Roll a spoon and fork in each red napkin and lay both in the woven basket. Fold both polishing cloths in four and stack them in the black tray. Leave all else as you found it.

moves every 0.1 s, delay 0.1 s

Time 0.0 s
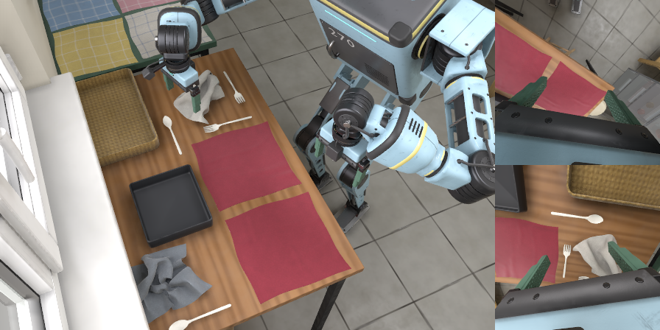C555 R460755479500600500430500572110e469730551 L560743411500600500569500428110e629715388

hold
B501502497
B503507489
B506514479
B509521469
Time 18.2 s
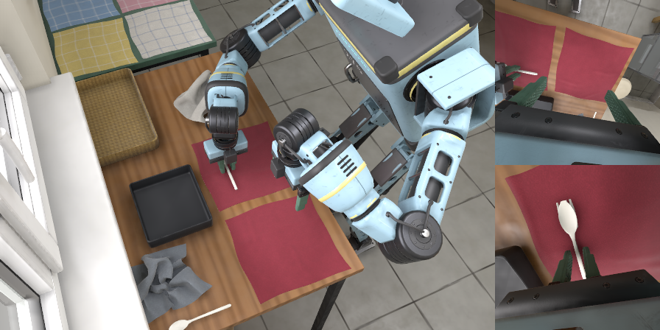C555 R491786440500600500592500538028e500742518 L529743398500600500540500409110e586715352

hold
hold
R500494501500498500500 L499501501500502500496
R499487501500496500500 L497502502500505500490e498495500
R498482501500494500500 L495503502500507500500e498490499
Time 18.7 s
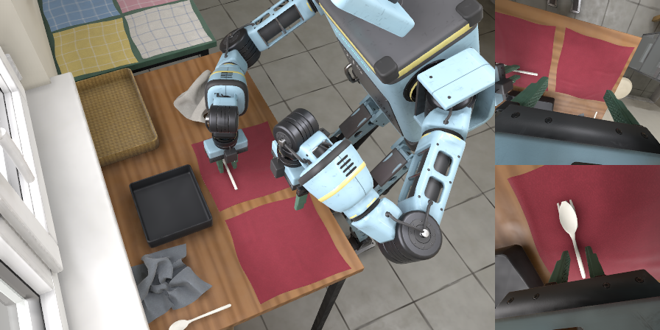C555 R491785440500600500592500540030e500742518 L529743398500600500538500408100e586715353

R497482502500491500500 L494504502500509500496e498488499
R496487503500487500500 L493505503501510500500e496489501
R496493504500483500500 L492505504501510500496e496489501
R496495505500481500500 L492506504500510500500e497488500
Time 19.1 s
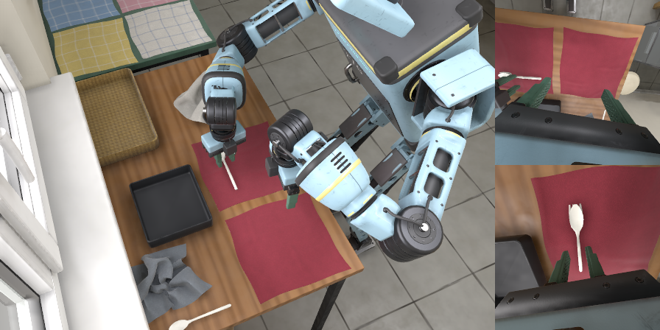C555 R490778441500600500584500554030e498738518 L526745399500600500526500403092e585711352

R495495505500480500500 L492506504500510500496e494489502
R495496506500480500500 L492506503500510500500e495495502
R495497507500480500500 L491506503500510500496
R494497507500481500500 L491506503500510500500
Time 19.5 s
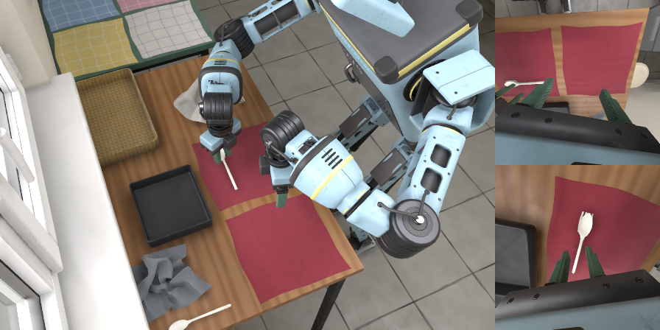C555 R488776444500600500564500577030e496735520 L523747401500600500511500401084e583707353

R494498507500481500500 L491507504500511500496
R494497507500480500500 L491507503500511500500
R494497507500480500500 L491507504500510500496
R494497507500480500500 L490507504500510501500
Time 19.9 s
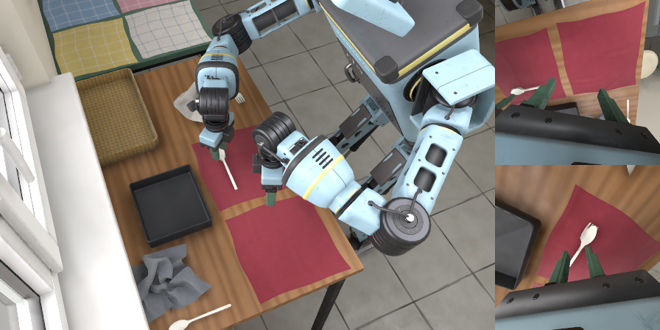C555 R485775447500600500539500592030e494733523 L519750402501600500494500400076e579708355

R493498507500481500500 L490507504500510501496
R493498507500481500500e495493508 L490507503500510500500
R494499506500480500500e495493508 L491508503500510500496
R495499506500480500500e496494507 L491508504500511500500
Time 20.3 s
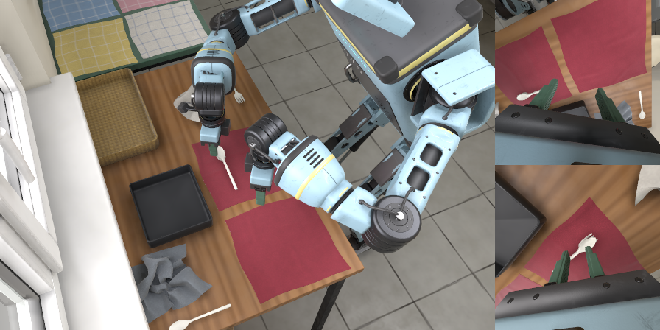C555 R482775450500600500511500599030e492731526 L514753404500600500480500402068e576710357

R495499506499481500500 L490507504500511500496
R495499505499481500500 L490507504500510500500
R494500505500481500500 L491508505500510500496
R495499503500480500500 L491508504500510501500
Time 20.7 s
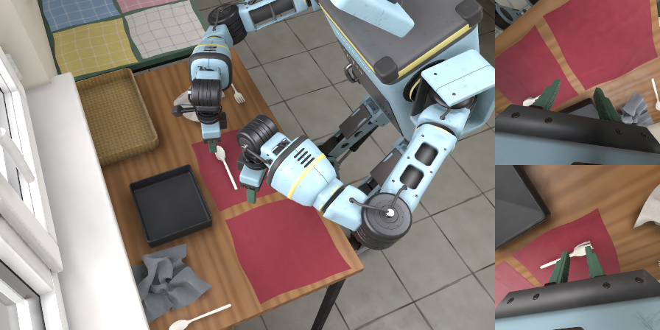C555 R480774452500600500482500598030e491729529 L510757406500600500464500407060e572711359

R496499502500480500500 L491507504500510501497
R497500502500481500500 L491507504500510500500e493499505
R497501502500481500500 L490507505500509500500
R496500501500481500500 L490506505500509500500
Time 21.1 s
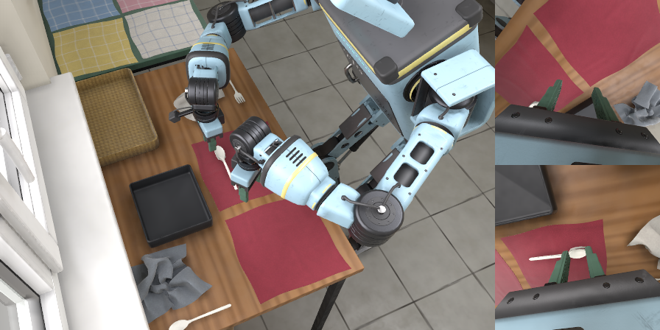C555 R478774453500600500454500589030e490727530 L507760407500600500451500413057e569712362

R496500501500480500500 L491506505500509500495
R497500501500480500500 L490506505500508500500
R497501501500481501500 L490506505500508501497
R496501501500481501500e498494502 L490506505500509501500
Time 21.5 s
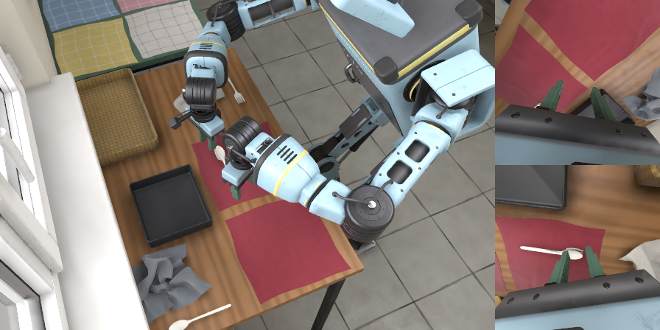C555 R477774454500600500430500571030e490726530 L502763410500600500440500420049e566713365

R496501501500481500500 L490506506500509500497
R496501501499480500500 L490506505500509500500
R497502501499480500500 L490507505500509500497
R497501501500481500500 L490507505500508500500
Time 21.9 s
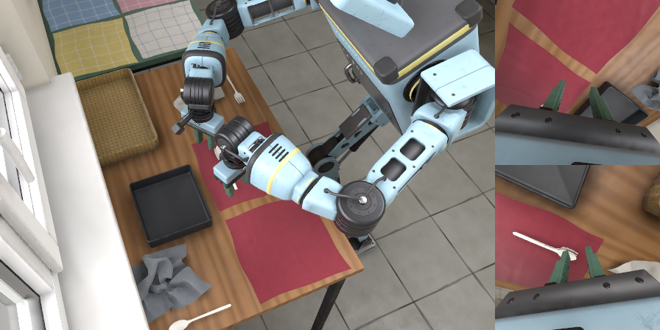C555 R475775454500600500412500548030e489725531 L498765412500600500430500429043e562714368

R497501500500481500500 L490507506500508500500
R497502500500480500500 L491507506500509501500
R498502500500480500500 L491508506500509501495
R498502500500481500500 L491508506500509500500
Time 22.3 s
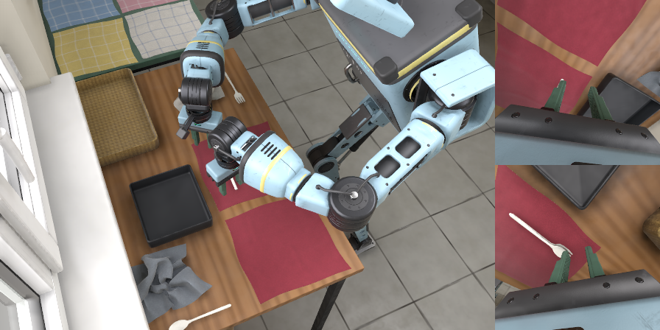C555 R474776454500600500402500520030e489724531 L494768414500600500421500439038e559715371

R498503500500481500500 L491509505500508500497
R498503500500480500500e500497501 L492510505500508500500
R498503500500480500500 L493511505500509500497
R498503500499481501500 L493511505500509500500
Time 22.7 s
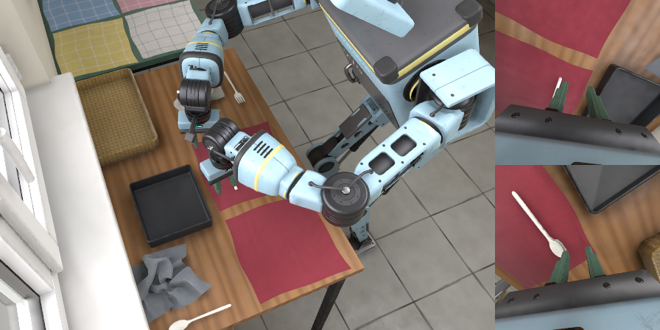C555 R473776454500600500400500491030e489723531 L490772417500600500414500449032e556717375

R499505500499482500500 L494513505500508500500
R499510500500485500500 L494517505501506501500
R499515500500489500500 L495521504500505501500
R499516500500493500500 L496520503500503500500
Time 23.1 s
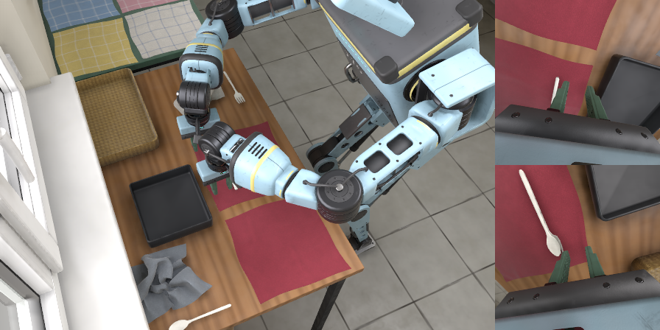C555 R473780454500600500406500467030e489724531 L488779419500600500409500459032e554719378

R499513500500495500500 L497515503500502500497e498504505
R500508500 L499509501500501500497e499500502
hold
hold
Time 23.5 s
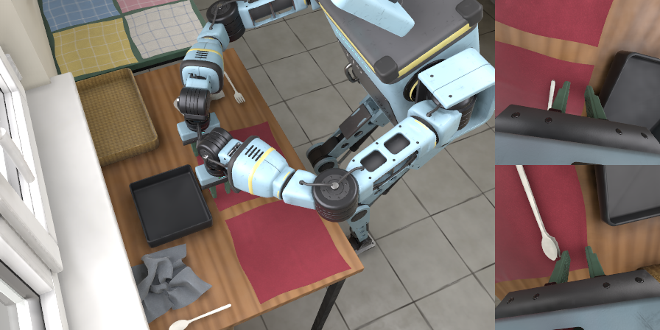C555 R472784454500600500408500461030e490726530 L487785419500600500408500462029e553722380

hold
hold
R500500500
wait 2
R500505500 L500505500
R500510500 L500509500
R500512500 L500512500
R499510499 L500510500
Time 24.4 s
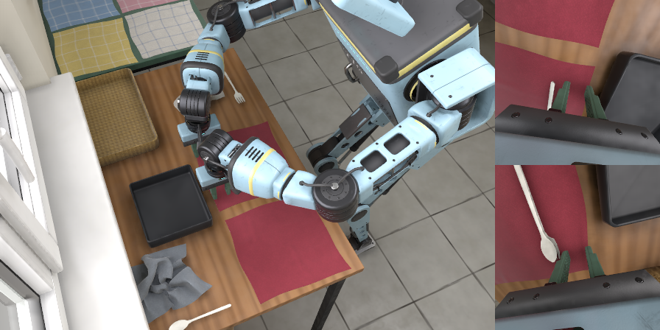C555 R472787454500600500408500461030e490727530 L487787419500600500408500462029e554722381

R500507500 L500507500
R500504500
hold
hold
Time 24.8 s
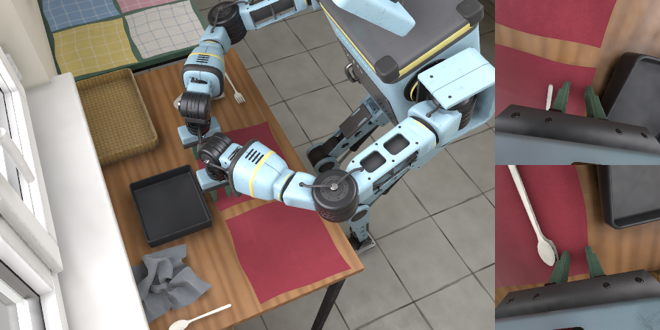C555 R472788454500600500408500461029e491728530 L487789420500600500408500462029e554724381

R500503500500500500496 L500501500500500500497
R500502500500500500490 L500502500500500500490
hold
R501502501500500499497
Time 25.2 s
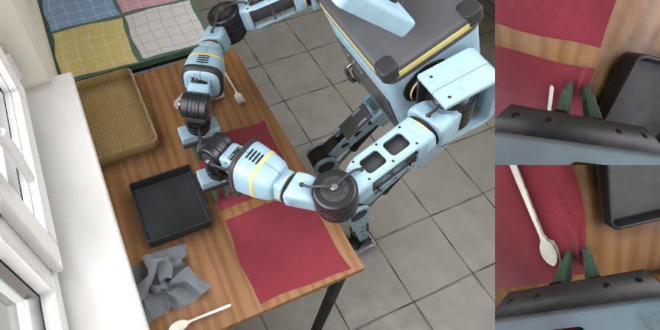C555 R472788454499600500408499461020e491728530 L487789420500600500408499462019e554724381

hold
hold
R500502500
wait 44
R500502500500500500494 L500502500500500499490
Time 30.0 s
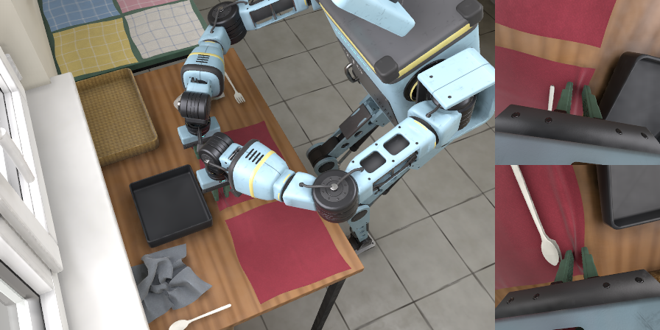C555 R472788454500600500408500461017e491728530 L487789420499600500408499462019e554724381

L500502500500500499490
L500502500500500500497
hold
hold
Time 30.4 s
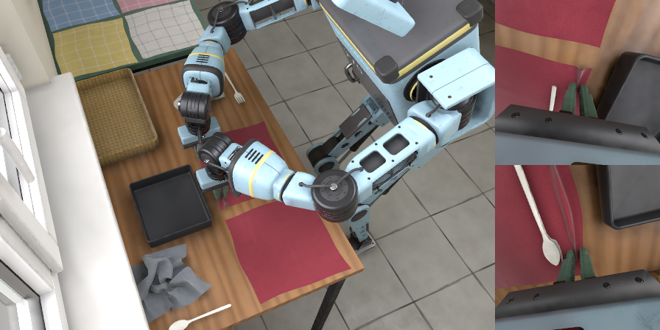C555 R472788454499600500408499461011e491728530 L487789420499600500408499462010e554724381

hold
R501502501500500499496 L500502500500500499496
hold
hold
R500502500
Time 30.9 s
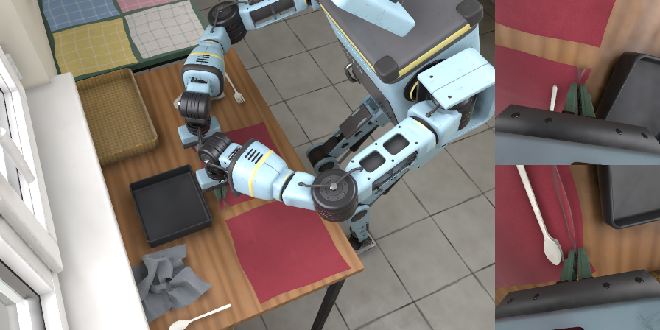C555 R472788454500600500408500461005e491728530 L487789420500600500408500462004e553724381

R500502500501500500495 L501502500500500500495
hold
hold
hold
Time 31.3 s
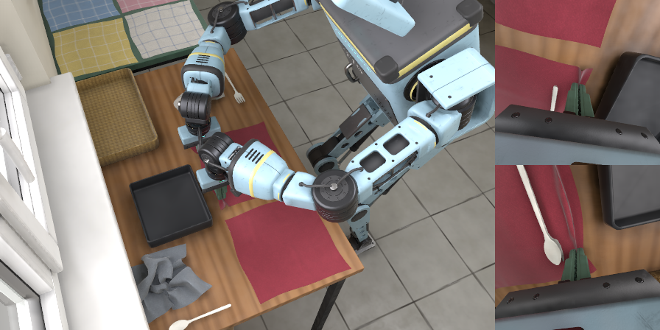C555 R472788454500600500408500461001e491728530 L487789420500600500408500462001e554724381

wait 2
R500499500499500501500e498496503 L501498500500500501500
R501495501499500503500 L501494500499500503500
R502490501498501504500 L502490501498500504500
R504487502497501506500 L503488501498500505500
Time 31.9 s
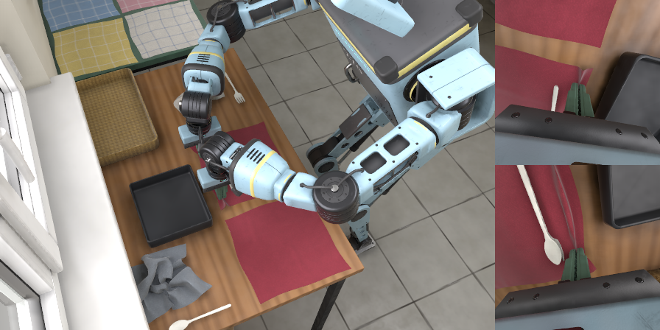C555 R472788454498600499408498461001e490727531 L487788420498600499408497462001e554723380

R506488503497500507500 L505489502497500507500
R507490503497499508500 L507490503497500509500
R509491503497500509500 L510491504496500509500
R511492504496500510500 L511493504496500510500
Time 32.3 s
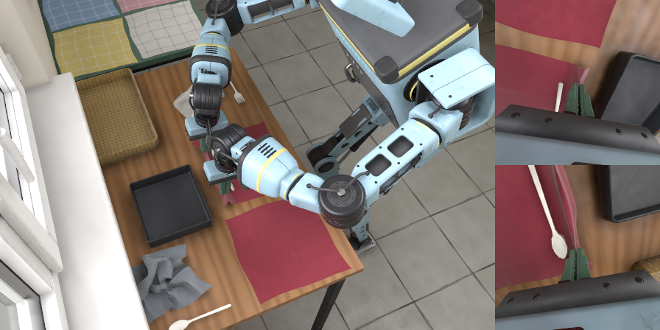C555 R475783455488599495409487461001e489725536 L489783421487599495408486462001e557722376

R511495505496500511500 L511496504495500510500
R511499506495500511500 L512499504495500511500
R512502506495500512500 L512501505495500512500
R512502505496500512500 L513503505495500512500e507502494
